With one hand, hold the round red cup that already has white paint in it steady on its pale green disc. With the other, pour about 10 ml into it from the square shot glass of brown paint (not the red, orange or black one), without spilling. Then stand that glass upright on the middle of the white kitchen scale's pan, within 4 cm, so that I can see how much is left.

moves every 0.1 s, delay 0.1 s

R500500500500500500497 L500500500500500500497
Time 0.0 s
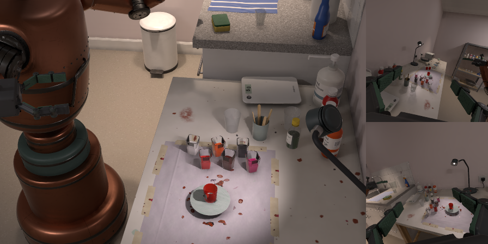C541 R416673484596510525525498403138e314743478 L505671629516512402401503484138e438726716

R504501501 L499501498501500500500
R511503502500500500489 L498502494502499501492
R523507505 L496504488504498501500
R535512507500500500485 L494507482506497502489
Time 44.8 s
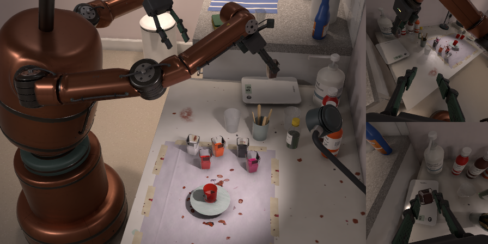C541 R570727590554583517529501404038e465697532 L484710612543566439418500443064e456715724

R510534520
R507527513
R504520508 L500500500500500500500
R502512504
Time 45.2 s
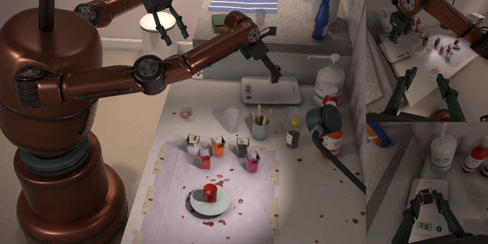C541 R574739599554582517529501404038e465702542 L484710615543567440419500442064e454714727

hold
R500501501
hold
hold
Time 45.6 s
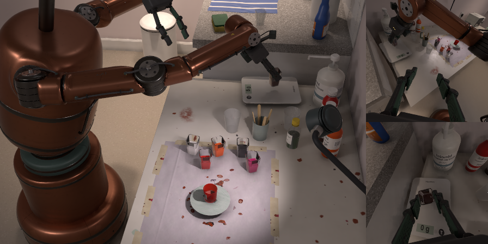C541 R574743600555582517529501404038e465703543 L484710615543567439419500442064e453714727

hold
hold
hold
R499499498 L499500499
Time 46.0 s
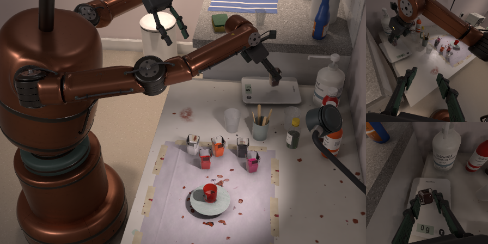C541 R574743600555582517529501404038e465703543 L484710615543567439419500442064e453714727

hold
hold
hold
hold
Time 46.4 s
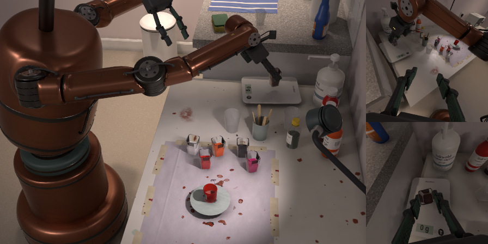C541 R574743599555582517529501404038e465703543 L484710615543567439419500442064e453714727

hold
hold
hold
hold
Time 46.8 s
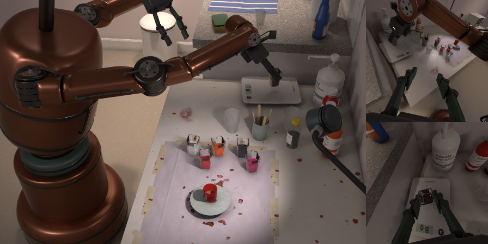C541 R574743599555582517529501404038e465703543 L484710615543567439419500442064e453714727

hold
hold
hold
hold
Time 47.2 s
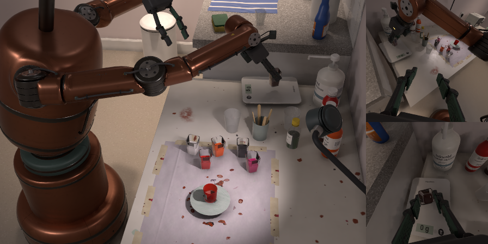C541 R574743599555582517529501404038e465703543 L484710615543567439419500442064e453714727

hold
hold
hold
hold
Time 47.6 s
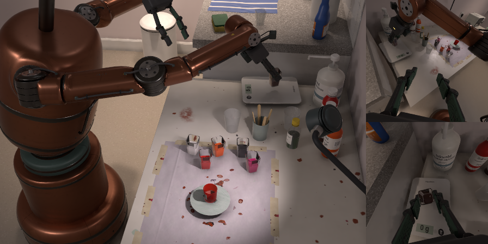C541 R574743599555582517529501404038e465703543 L484710615543567439419500442064e453714727

hold
hold
hold
hold
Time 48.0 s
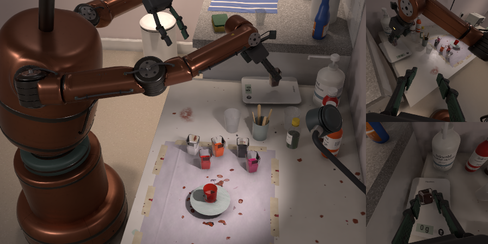C541 R574743599555582517529501404038e465703543 L484710615543567439419500442064e453714727

hold
hold
hold
hold
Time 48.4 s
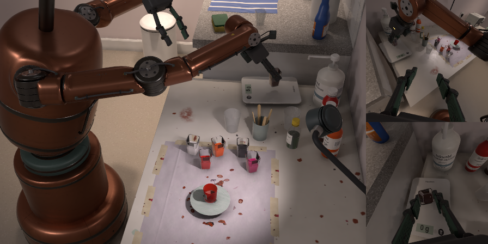C541 R574743599555582517529501404038e465703543 L484710615543567439419500442064e453714727

hold
hold
hold
hold
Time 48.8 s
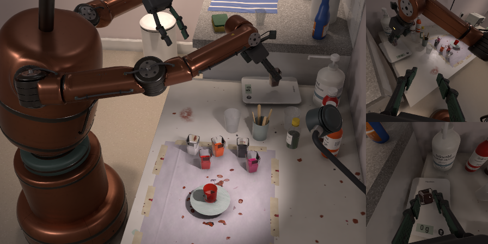C541 R574743599555582517529501404038e465703543 L484710615543567439419500442064e453714727

hold
hold
hold
hold
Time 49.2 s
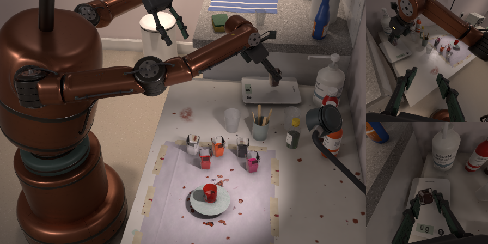C541 R574743599555582517529501404038e465703543 L484710615543567439419500442064e453714727

hold
hold
hold
hold
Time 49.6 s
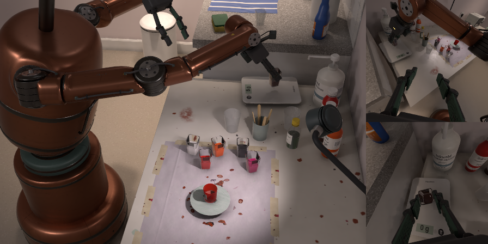C541 R574743599555582517529501404038e465703543 L484710615543567439419500442064e453714727

hold
hold
hold
hold
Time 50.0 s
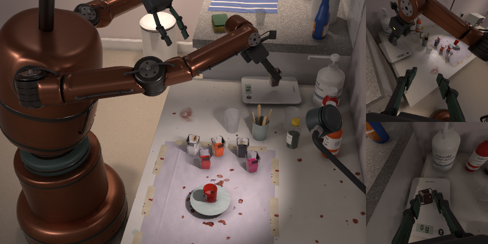C541 R574743599555582517529501404038e465703543 L484710615543567439419500442064e453714727

hold
hold
hold
hold
